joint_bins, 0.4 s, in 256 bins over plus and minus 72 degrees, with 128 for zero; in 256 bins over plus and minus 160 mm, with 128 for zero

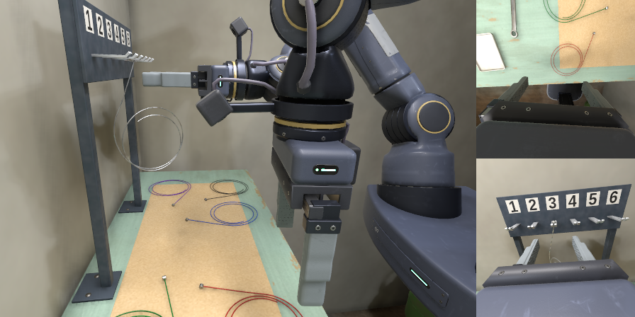R joints 2 32 28 114 -161 55 -45, 615 -71 316, 99 13 -1, 13 -99 0, 67. L joints -13 20 0 108 -23 59 26, 413 167 159, 0 0 -100, 0 -100 0, 110. Torso joints 506. Camera 484 411 333, -3 -95 -30, -100 2 3

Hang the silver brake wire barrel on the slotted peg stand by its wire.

128 117 130 146 131 135 132 166 128 128 128 128 128 128 128 255 128
